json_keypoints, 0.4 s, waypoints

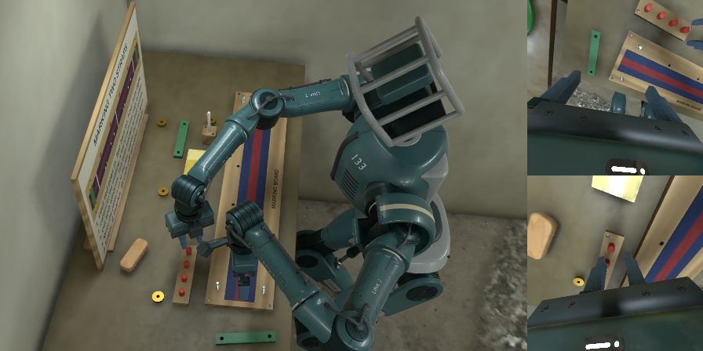R 515 124 881, 0 1 -100, -90 -43 -1, 31. L 387 282 1007, 1 0 -100, 9 -100 0, 110. Base. Camera 398 1006 2262, -4 -62 -78, -100 0 5
{"right": {"points": [514.9, 123.0, 1000.9, 538.0, 135.3, 881.1, 492.0, 113.3, 880.8]}, "left": {"points": [385.6, 282.7, 1126.7, 393.0, 217.7, 1006.9, 381.0, 347.1, 1006.5]}, "base": [0.0, 0.0, 0.000]}

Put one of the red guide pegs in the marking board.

{"right": {"points": [522.7, 122.5, 959.4, 545.8, 134.6, 839.5, 499.7, 112.8, 839.3]}, "base": [-0.1, 0.0, 0.000]}
